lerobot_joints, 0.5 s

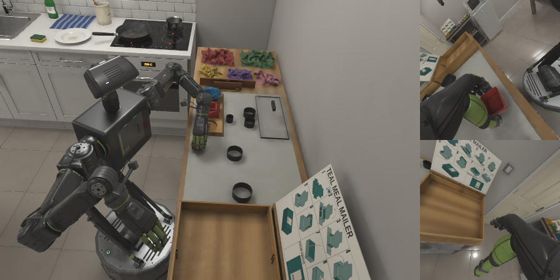R joints 92 72 -48 107 -98 101 -150, 434 -372 309, 0 0 -100, 100 0 0, 96, tips 15 -12 123, 21 106 124, 4 106 125, -13 107 122, -28 104 102. L joints 118 105 -125 135 105 -61 -46, 266 287 46, 0 0 -100, -32 95 0, 62, tips 15 -8 124, 21 -84 125, 5 -86 125, -12 -86 122, -28 -89 109. Torso joints 411. Base. Camera 770 -729 1140, -28 67 -69, 90 43 5
{"right_j1.pos": 92.2, "right_j2.pos": 71.7, "right_j3.pos": -48.3, "right_j4.pos": 106.5, "right_j5.pos": -97.7, "right_j6.pos": 100.8, "right_j7.pos": -149.7, "right_grip.pos": 100, "right_thumb_x.pos": 14.9, "right_thumb_y.pos": -12.0, "right_thumb_z.pos": 123.1, "right_index_x.pos": 21.1, "right_index_y.pos": 105.6, "right_index_z.pos": 124.2, "right_middle_x.pos": 3.9, "right_middle_y.pos": 106.3, "right_middle_z.pos": 125.3, "right_ring_x.pos": -12.6, "right_ring_y.pos": 106.7, "right_ring_z.pos": 121.6, "right_little_x.pos": -28.2, "right_little_y.pos": 104.3, "right_little_z.pos": 102.2, "left_j1.pos": 117.9, "left_j2.pos": 104.9, "left_j3.pos": -124.9, "left_j4.pos": 134.8, "left_j5.pos": 105.3, "left_j6.pos": -61.4, "left_j7.pos": -46.3, "left_grip.pos": 65, "left_thumb_x.pos": 15.4, "left_thumb_y.pos": -7.8, "left_thumb_z.pos": 124.3, "left_index_x.pos": 20.8, "left_index_y.pos": -84.2, "left_index_z.pos": 125.1, "left_middle_x.pos": 4.5, "left_middle_y.pos": -86.4, "left_middle_z.pos": 125.0, "left_ring_x.pos": -12.0, "left_ring_y.pos": -86.5, "left_ring_z.pos": 121.6, "left_little_x.pos": -27.7, "left_little_y.pos": -89.3, "left_little_z.pos": 109.2, "t1.pos": 410.8, "forward.pos": 0.0, "left.pos": 0.0, "turn_left.pos": 0.0}

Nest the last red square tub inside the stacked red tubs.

{"right_j1.pos": 92.2, "right_j2.pos": 71.7, "right_j3.pos": -48.3, "right_j4.pos": 106.5, "right_j5.pos": -97.7, "right_j6.pos": 100.8, "right_j7.pos": -149.7, "right_grip.pos": 100, "right_thumb_x.pos": 14.9, "right_thumb_y.pos": -12.0, "right_thumb_z.pos": 123.1, "right_index_x.pos": 21.1, "right_index_y.pos": 105.6, "right_index_z.pos": 124.2, "right_middle_x.pos": 3.9, "right_middle_y.pos": 106.3, "right_middle_z.pos": 125.3, "right_ring_x.pos": -12.6, "right_ring_y.pos": 106.7, "right_ring_z.pos": 121.6, "right_little_x.pos": -28.2, "right_little_y.pos": 104.3, "right_little_z.pos": 102.2, "left_j1.pos": 117.1, "left_j2.pos": 104.8, "left_j3.pos": -124.6, "left_j4.pos": 134.8, "left_j5.pos": 105.2, "left_j6.pos": -60.9, "left_j7.pos": -46.5, "left_grip.pos": 44, "left_thumb_x.pos": 15.4, "left_thumb_y.pos": -8.9, "left_thumb_z.pos": 124.3, "left_index_x.pos": 20.8, "left_index_y.pos": -82.0, "left_index_z.pos": 125.2, "left_middle_x.pos": 3.7, "left_middle_y.pos": -77.0, "left_middle_z.pos": 125.1, "left_ring_x.pos": -12.0, "left_ring_y.pos": -81.2, "left_ring_z.pos": 121.7, "left_little_x.pos": -27.5, "left_little_y.pos": -80.4, "left_little_z.pos": 109.3, "t1.pos": 410.8, "forward.pos": -0.2, "left.pos": 0.2, "turn_left.pos": 0.0}
